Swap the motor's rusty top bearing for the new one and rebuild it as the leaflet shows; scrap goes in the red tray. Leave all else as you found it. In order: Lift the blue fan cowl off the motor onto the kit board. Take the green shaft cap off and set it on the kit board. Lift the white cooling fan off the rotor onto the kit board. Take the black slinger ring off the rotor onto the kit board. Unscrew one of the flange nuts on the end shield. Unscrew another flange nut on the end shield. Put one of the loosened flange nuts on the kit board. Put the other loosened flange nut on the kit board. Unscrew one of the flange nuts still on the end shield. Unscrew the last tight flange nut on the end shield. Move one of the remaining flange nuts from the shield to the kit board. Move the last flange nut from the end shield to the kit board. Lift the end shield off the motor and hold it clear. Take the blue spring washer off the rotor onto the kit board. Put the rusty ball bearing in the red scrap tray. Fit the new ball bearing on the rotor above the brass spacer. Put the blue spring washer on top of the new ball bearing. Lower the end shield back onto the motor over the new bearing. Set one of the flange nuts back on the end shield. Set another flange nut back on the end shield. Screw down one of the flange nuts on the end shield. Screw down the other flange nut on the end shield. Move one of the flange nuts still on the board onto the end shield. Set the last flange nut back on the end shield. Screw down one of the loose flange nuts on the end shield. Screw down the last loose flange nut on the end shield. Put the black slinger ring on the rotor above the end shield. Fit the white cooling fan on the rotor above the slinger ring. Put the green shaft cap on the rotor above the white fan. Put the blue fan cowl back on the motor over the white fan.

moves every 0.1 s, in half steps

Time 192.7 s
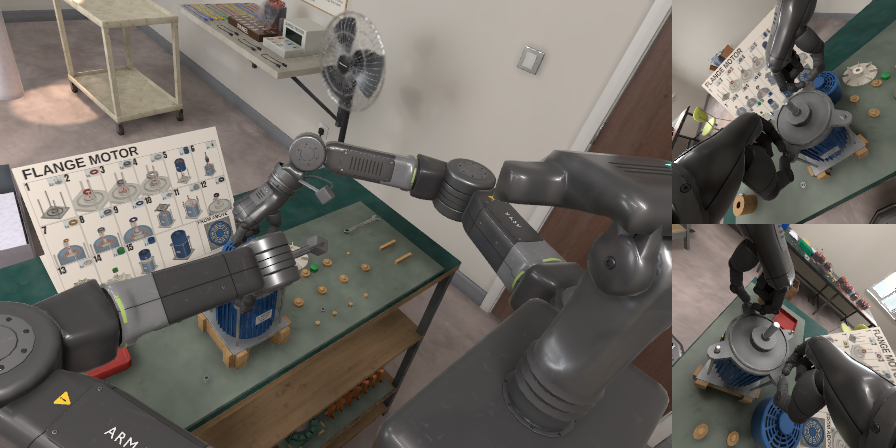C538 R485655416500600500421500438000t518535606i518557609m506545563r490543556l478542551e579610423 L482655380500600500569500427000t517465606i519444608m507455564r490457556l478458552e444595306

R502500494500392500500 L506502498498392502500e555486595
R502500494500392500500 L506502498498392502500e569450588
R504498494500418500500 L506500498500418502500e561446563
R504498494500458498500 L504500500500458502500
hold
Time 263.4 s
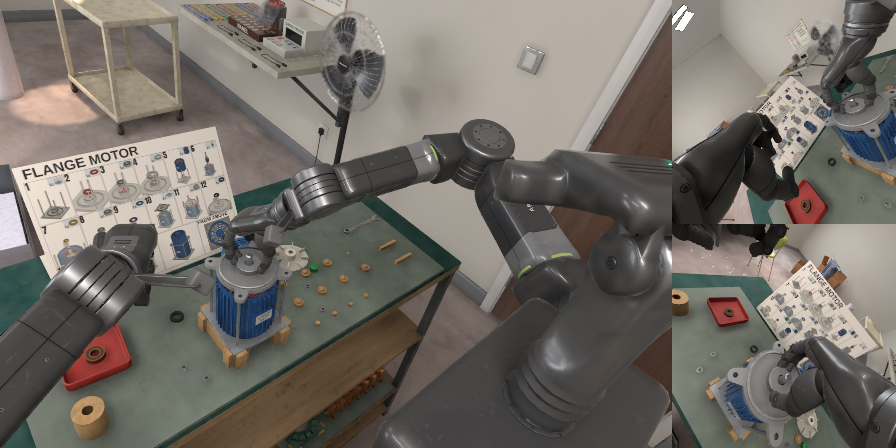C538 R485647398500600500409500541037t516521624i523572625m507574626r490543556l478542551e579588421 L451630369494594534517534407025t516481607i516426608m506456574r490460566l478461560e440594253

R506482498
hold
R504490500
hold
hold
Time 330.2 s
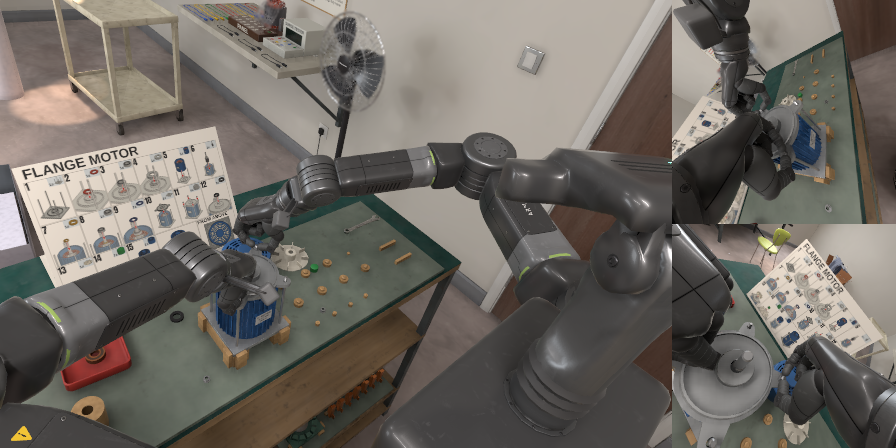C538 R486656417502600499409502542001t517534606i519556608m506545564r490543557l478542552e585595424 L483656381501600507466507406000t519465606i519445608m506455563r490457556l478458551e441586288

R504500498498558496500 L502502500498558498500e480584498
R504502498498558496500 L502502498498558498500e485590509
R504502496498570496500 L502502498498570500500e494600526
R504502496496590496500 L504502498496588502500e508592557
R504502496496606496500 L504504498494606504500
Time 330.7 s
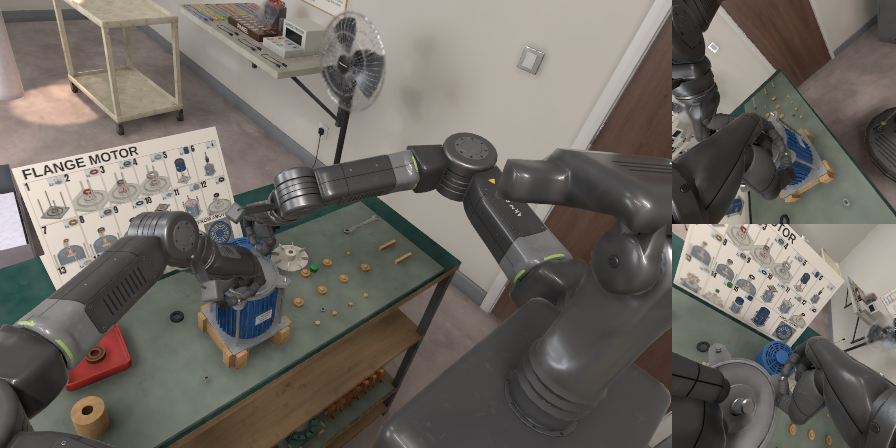C538 R487656416502600495454506589001t516534606i519556608m506545564r490543557l478542551e575595421 L483656382503600503416504446000t519465606i519445608m506455563r490457556l478458551e439607293

R504502494498616498500t503511494m500500499r500500499l500500499 L504504496496616506500
R504502494500604498500 L504502496496606506500e540508597
R502500494500560498500 L504502496496562504500
R502500496500520498500
hold
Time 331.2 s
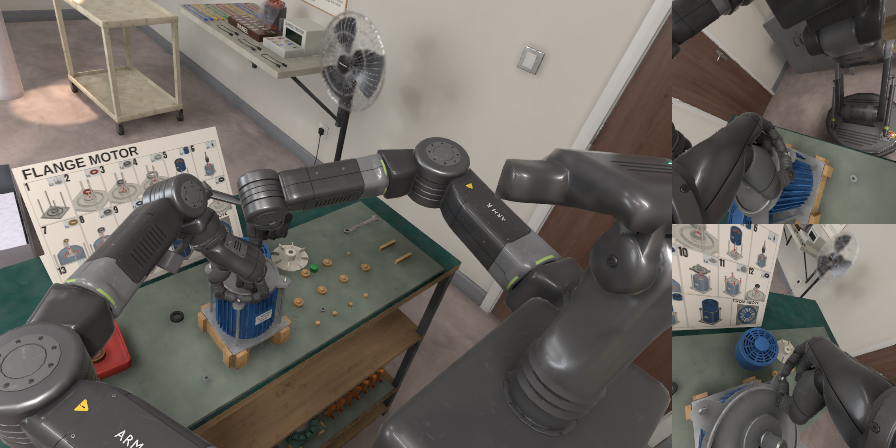C538 R487656416499600494510506599001t516535606i519555608m506545563r490543556l478542551e561597414 L484656381500600500400500501000t519465607i519445607m506455563r490457556l478458551e445611310

L500502496
L500498498500500500500
hold
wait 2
Ri502491495 L500498498498498500500t501489494i502509495
R500502496500492500500t502505498i501495498 L500500498498492498500t500495497i501505498
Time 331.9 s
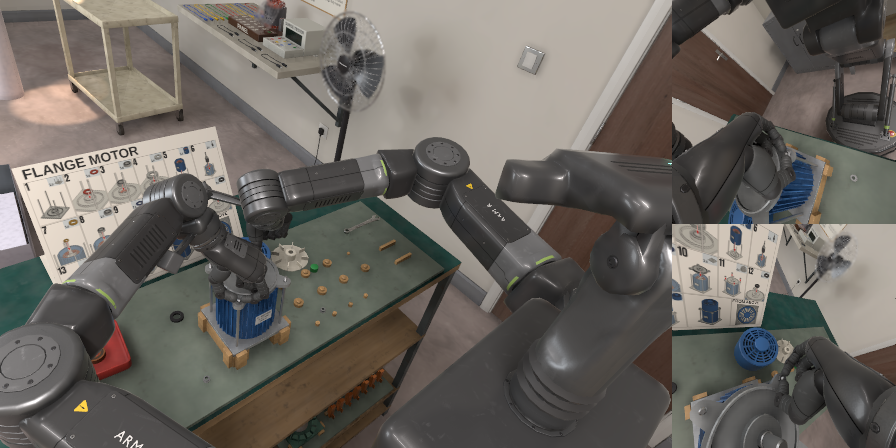C538 R487656416499600494510506599001t517535606i520555608m506545563r490543556l478542551e561597414 L484656381500600501400500501000t519465607i519445608m506455563r490457556l478458551e445611310

R498502498500478500500t499500500i499500500 L500502496498478496500t500501500i499500500
R498502500498440498500t500499500i500501500 L498504496498440494500i499499500
R496502500498404498500t500498500i500502500e566498533 L496502498500404494500t501502500i500498500e465494413
R498500500500388500500t501497500i500503500 L496500498503390492500t501503501i500497500
R500500498504392500500t500496500i499503500 L498498496505394492500t500504501i499497500e477448416
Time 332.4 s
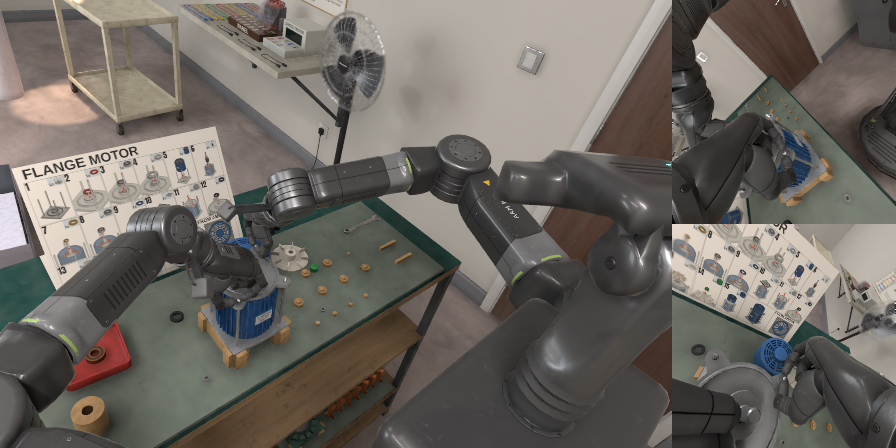C538 R486657416504600495446506584004t517532606i519558608m506545563r490543556l478542551e572596420 L483656381503600503421505439005t519468607i519441608m506455563r490457556l478458551e439610296

R500498500504406502500 L500498496502406494500t500501500i499498500e491410439
R500496500504424504500t500500501i499504500m500499503r500499502l500499501 L502498496502424496500e504404470
R502496500502434506500t500502500e543508513 L502498498500436498500i500499500
R502498498502438504500t501502500i500502500m500499506r500497503l501498505e533504509 L502498496500440500500i500498500m500501502r500501502l500501501e514434499
R500498500502438504500m500500506r500499505l501499504 L502498496500438500500
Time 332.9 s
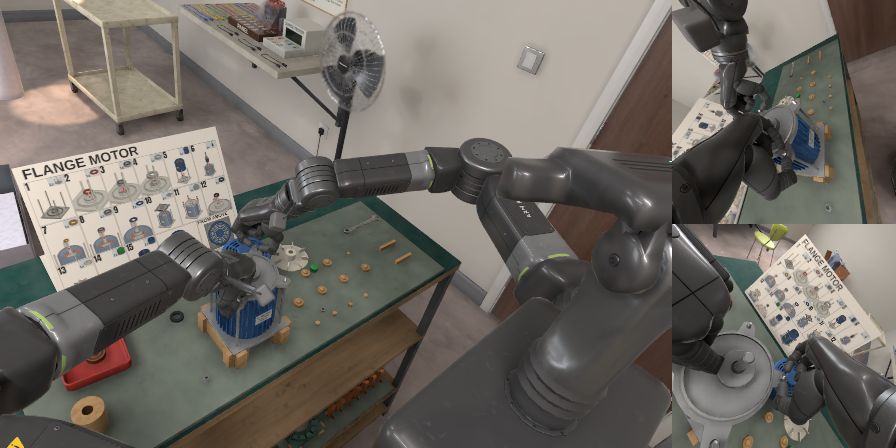C538 R486657416503600500406503535006t517532606i518562608m506543568r490540559l478540553e584598424 L482656381502600506473506404006t519468606i518440607m506455564r490457557l478459551e440589288

R500498500500438506500m500500506 L502500496500438500500
R500496498500436506500m500500505r500500503l500499504 L500498498500436500500m500500501l500500501
R500498500500434506500r500500502l500499504 L500498500500434500500
R498498498500430506500r500500502e496532502 L500498500500428500500e514496547
R500498498500424506500r500500502e482532499 L502498498500422500500i499498501
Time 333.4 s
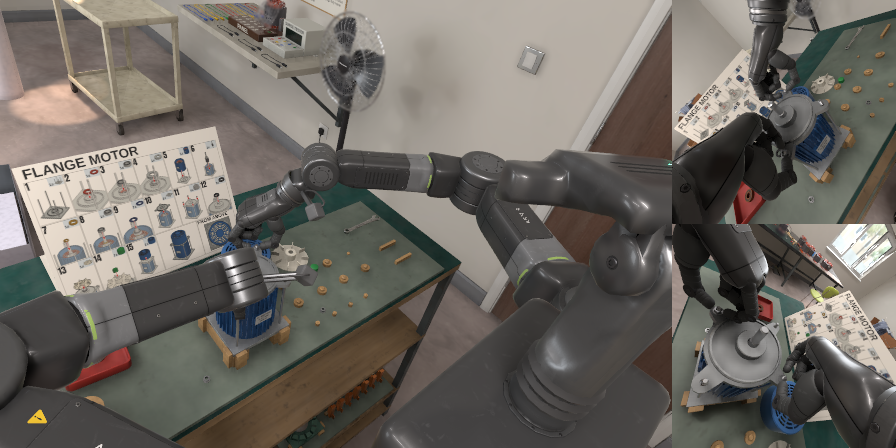C538 R485656416498600500403498477006t517532606i518562608m506543574r490540564l478539559e587605425 L482656380498600506532506405006t519468606i518439607m506456565r490458558l478459552e442587293

R500498498500420506500r500500502l501500501 L502498498498418500500
R500498496498410504500r500500502 L504498496496410500500e537490587
R500498496496402504500 L502498496494402498500t499500500i500500501m500500501r500500501l501500501e547490594
R498498494496400504500 L502498496494400496500i500501500m500501505r500502503l501502503
R500500494498406502500 L502500496494406494500m500500506r500502504e546504576
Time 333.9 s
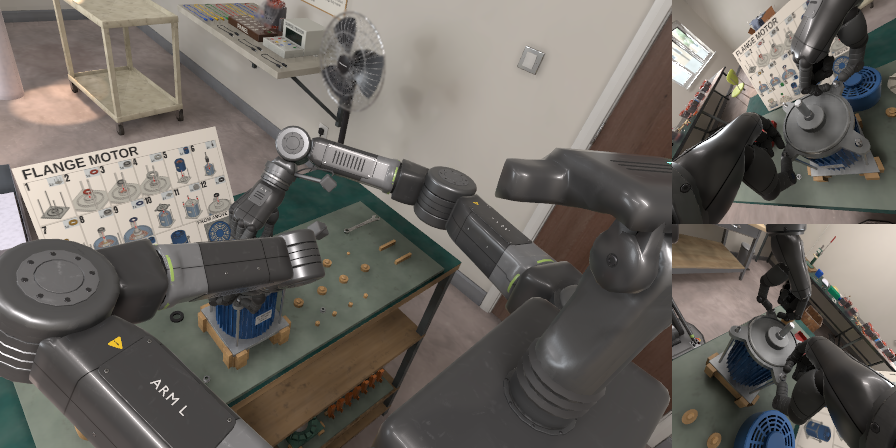C538 R485656416496600494450493414006t517532606i518562607m506543574r490540566l479539560e572613421 L482656380498600502591503458006t518468606i518438608m506456568r490459560l478460554e451585314

R500498494500412500500 L504498494496412494500t499500500m500500506r500500502l500500502
R501498492502434498500 L504498494496436496500m500500502r500500502l500500502
R503498492502468498500 L502500494498468498500m500500502r500500502
Ri499501501 Lm500500502
Ri499502502 Lr500500502l501500502
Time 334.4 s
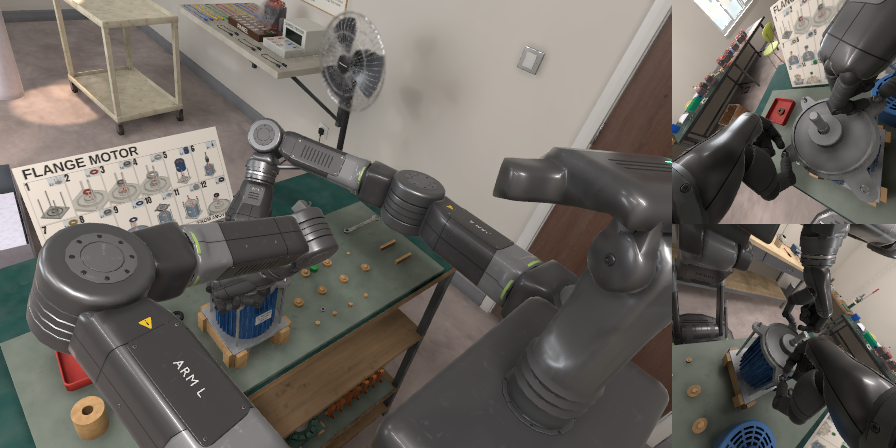C538 R485656415499600493485493401005t517532606i518560607m506543574r490540566l479539560e555612411 L483656379500600500600500494006t518468606i518438608m506457573r490459563l478461557e457587322

Lm500500502r500500502
Lr500501502l500500502
R500500498t500505500i500496501 Lt500495500i501505500
Lr500500501l500500501
Ri500495500 Li501505500
